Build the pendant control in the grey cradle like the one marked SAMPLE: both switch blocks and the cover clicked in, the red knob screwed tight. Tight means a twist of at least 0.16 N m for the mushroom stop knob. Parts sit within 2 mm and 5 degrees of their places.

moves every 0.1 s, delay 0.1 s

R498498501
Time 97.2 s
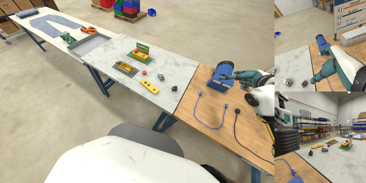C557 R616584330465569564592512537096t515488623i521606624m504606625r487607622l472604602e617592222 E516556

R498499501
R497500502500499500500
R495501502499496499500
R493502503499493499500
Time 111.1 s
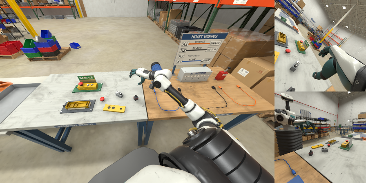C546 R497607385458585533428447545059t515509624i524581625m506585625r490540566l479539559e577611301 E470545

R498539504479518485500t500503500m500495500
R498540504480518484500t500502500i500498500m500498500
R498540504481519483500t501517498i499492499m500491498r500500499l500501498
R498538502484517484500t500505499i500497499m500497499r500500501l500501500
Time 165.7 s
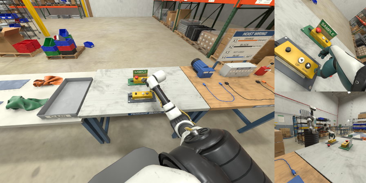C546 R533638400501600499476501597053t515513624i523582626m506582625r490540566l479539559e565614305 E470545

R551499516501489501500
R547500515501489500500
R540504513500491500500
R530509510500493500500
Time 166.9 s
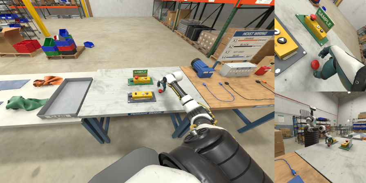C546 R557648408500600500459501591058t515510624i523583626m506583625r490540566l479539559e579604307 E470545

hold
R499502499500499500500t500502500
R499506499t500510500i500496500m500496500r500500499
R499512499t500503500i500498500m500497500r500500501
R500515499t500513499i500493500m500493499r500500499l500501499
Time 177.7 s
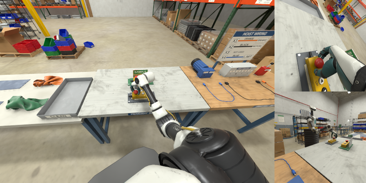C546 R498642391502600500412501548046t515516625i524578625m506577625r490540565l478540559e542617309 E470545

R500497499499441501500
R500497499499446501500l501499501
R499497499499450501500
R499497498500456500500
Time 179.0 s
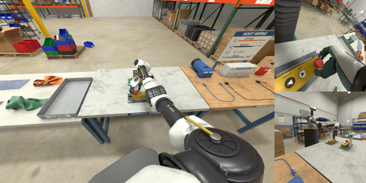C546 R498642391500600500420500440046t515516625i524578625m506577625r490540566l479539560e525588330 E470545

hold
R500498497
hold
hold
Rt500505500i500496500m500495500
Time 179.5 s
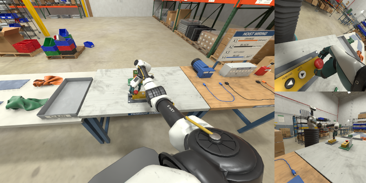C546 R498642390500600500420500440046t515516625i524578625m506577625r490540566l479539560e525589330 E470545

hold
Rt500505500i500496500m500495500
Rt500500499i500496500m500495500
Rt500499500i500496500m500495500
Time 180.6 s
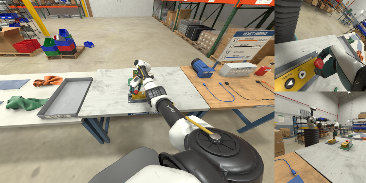C546 R498642390500600500420500440035t515520624i524570626m506570625r490540564l479539558e525589330 E470545

R500499497500506500500t500506499m500496499r500500497
R500499498500516500500t500507499r500500497l501500498
R500499498500527500500t501507499r500500497l500500498
R500499498500537500500t501508499i500497500m500496499l500500498
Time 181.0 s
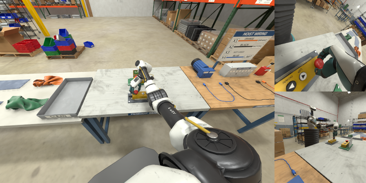C546 R498642390500600500413500451034t514520624i523569625m506570625r490540562l479539556e528593328 E470545

R500499498500543500500t501508499i500496500m500495499r500501498l500501498
R500499498500550500500t502509498i500496499r500501498l500501498
R499499498500555500500t502509499r500501498l500501498
R499500498500558500500m500494498r499501498l500501498
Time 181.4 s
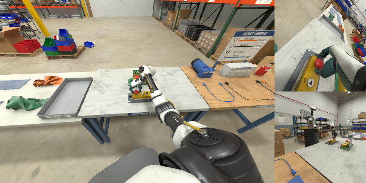C546 R498642390501600500400501508034t514521624i524569625m507570626r491541559l479540553e540608318 E470545

R499499498501558500500r499501498
R500499498501558500500
R500499498501560500500
R500500499500559500500m499494498r500501499l500501499
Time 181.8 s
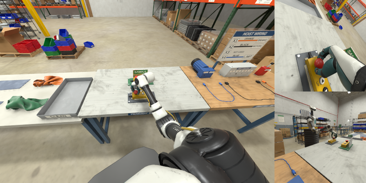C546 R498642391500600500441500581034t514521624i524569625m507570625r490541557l478541552e538622302 E470545

R500500499500559500500
R500500498500560499500
R500499498500559498500
R499499498500559498500
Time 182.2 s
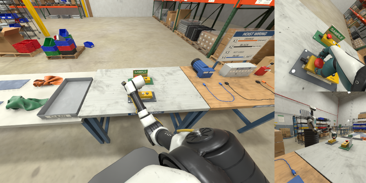C546 R498642391499600500515500599034t515521624i524570625m506570625r490542556l478542551e521623297 E470545

R499499498500559499500
R499499497500559499500
R499499497500558499500
R499499497500551499500
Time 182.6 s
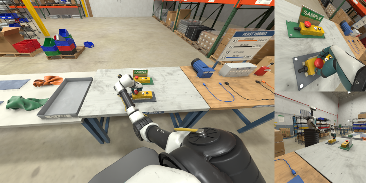C546 R498642391499600500574501567034t515521624i524570625m506570625r490542556l478542551e510617300 E470545

R499499497500541499500
R499499497499526499500
hold
hold
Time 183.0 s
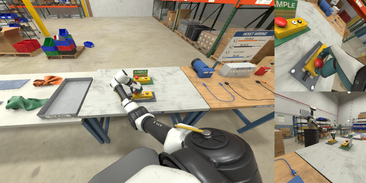C546 R498642390500600500597500525034t515521624i524570625m506570625r490542556l478542551e503606309 E470545

hold
Rt500505499i499497499m500496499
R499498498500497500500t500501500i500499500m500499500
R499498498500488500500t500498500i500502500m500502500
R499498498500476500500t500496500i500504500m500504500
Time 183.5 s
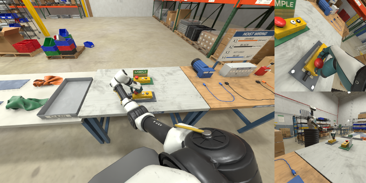C546 R498642390500600500596500527035t516521625i524571625m506571625r490542556l478542551e503607309 E470545

R499498498500461500500t499494500i500506500m500506500r500499501l500499501
R500498499500449500500t499496500i500505500m500505500r500497503
R501498499500443500500t499499500r500499506l501498505
R501497499501441500500r500499505l501499503
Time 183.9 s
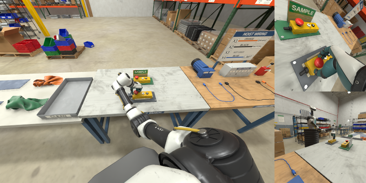C546 R498642391500600499568501573046t515516625i524577625m506577625r490540558l478541552e511618300 E470545

R499498499501441500500l501499506
R499498499501441500500r500500502
R499498499500442500500r500500502l500499504
R499498498500442500500r500500502l500500502
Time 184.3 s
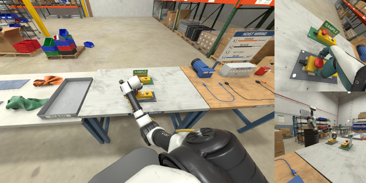C546 R498642391500600500507500600046t515516625i524577625m506577625r490540563l479539558e522624297 E470545

R499498498500442500500r500500502l500500501
R499498498500441501500r500500502
R500498499499441501500
R500498499499442501500
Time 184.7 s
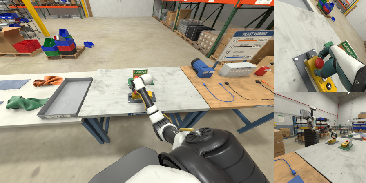C546 R498642390501600500435501576046t515516625i524577625m506577625r490540565l478539559e538622303 E470545

R500497499499442501500
R500497499499442501500
R500497499499446501500
R500497499499450501500
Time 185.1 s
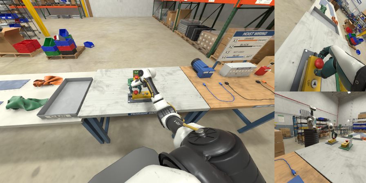C546 R498642390501600500400501500046t515516625i524577625m506577625r490540566l478539559e538607319 E470545

R500497498500455500500
R500497498500461500500
R499497497500472500500
R500497497500485500500
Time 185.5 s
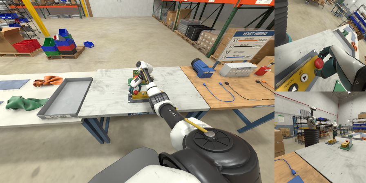C546 R498642390500600500413500451046t515516625i524577625m506577625r490540566l478539559e529595327 E470545

R500497497
hold
hold
Rt500505500i500495500m500495500
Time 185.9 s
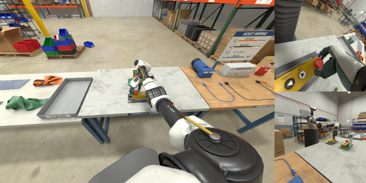C546 R498642390500600500420500439046t515516625i524577625m506577625r490540566l478539559e525589330 E470545

hold
Rt500505500m500495500
Rt500499500i500495500m500495500
Rt500499500m500495500
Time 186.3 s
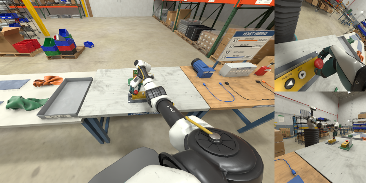C546 R498642390500600500420500440038t515520625i524573625m506573625r490540566l478539559e525589330 E470545

Ri500496500m500495500
Ri500495500m500500499
hold
Rt500504499i499500500m500498499
Rt501509498i499499499m500495499r500500499l500500499
Rt500507499r500500497l501500497
R500499498500501500500t500507499i500497499
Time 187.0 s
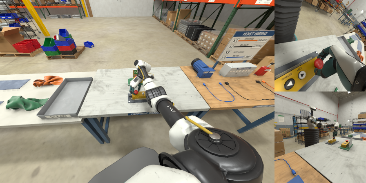C546 R498642390500600500420500440034t515520624i524569625m506569625r490540565l478539559e525589330 E470545

R500499498500504499500i500496499r500500497
R500499498500513499500r500500497l500500498
R500500498500523499500m500495499l500500498
R501500498500534500500t501508499r500500497l500500498
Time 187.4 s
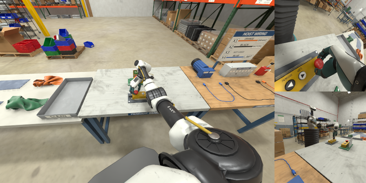C546 R498642390501600500414501448034t514520624i524568625m506569625r490540561l479539556e529595327 E470545

R500499498500542500500t502509499l501501498
R500499498500548500500i499496500m500494499r500501498l501501498
R500500498500553500500r500501498l500501498
R500500498501557500500t503509499
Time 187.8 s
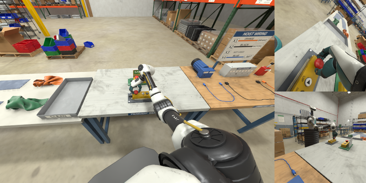C546 R498642390501600500400501502033t514520624i524568625m506569625r490540559l479540553e541610316 E470545

R500500497501559500500
R500500497501559500500i499495499m500493498r500501499l500501499
R500500498500559500500
R500500498500559500500
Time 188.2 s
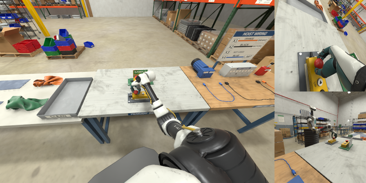C546 R498642391501600500423501564033t514521624i524569626m506569626r490541558l478541552e541619306 E470545

R499500498500559500500r499501499l500500499
R499500497500560499500
R499500497500559499500
R499500497500559499500
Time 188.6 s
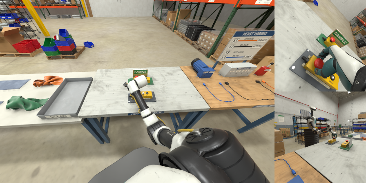C546 R498642391499600500500500600033t515521624i524569626m506569626r490542556l478541551e521623297 E470545

R499500497500559499500
R499500497499559499500
R498500497499559499500
R498500497499554499500
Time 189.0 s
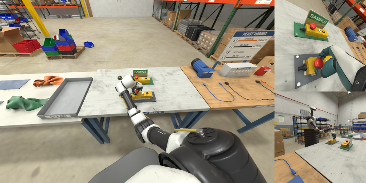C546 R498642391499600500562500578033t515521624i524569626m506569626r490542556l478541551e511618300 E470545

R498500497500545499500
R499499497500530499500
hold
R499499497499505500500
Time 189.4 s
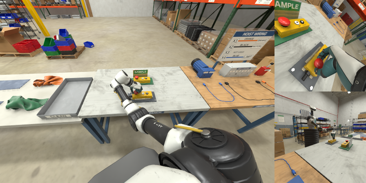C546 R498642391500600501596499527033t515521624i524569626m506569626r490542556l478541551e503606309 E470545

hold
hold
R499499498t500506499i499496499m500495498r500501499
R499499498500497500500t500502500i500499500m500498500r500501500
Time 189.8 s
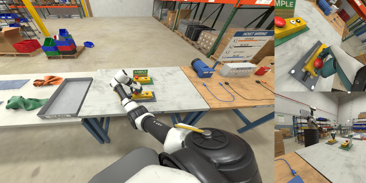C546 R498642390500600500597500525033t516520624i524569626m506569625r490542556l478541551e503606310 E470545

R499498498500488500500t500499500i500501500m500501500r500499500
R499498498500476500500t500497500i500503500m500503500r500499500
R499499498499461500500t500495500i500505500m500505500
R499499499500449500500t499494500i500508500m500508500r500499504l500499504
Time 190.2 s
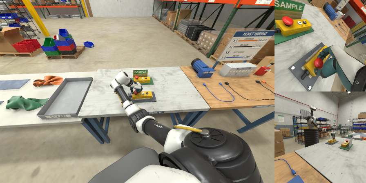C546 R498643390500600500586500552040t516517625i524573626m506572626r490542556l478541551e506612304 E470545

R500498499500444500500t499498500i499507500m500506500l500499503
R500497499501442500500i500503500m500503500r500499507l501498506
R500497499501442500500t499502500l501500503
R500498499501441500500r500500504l500500503
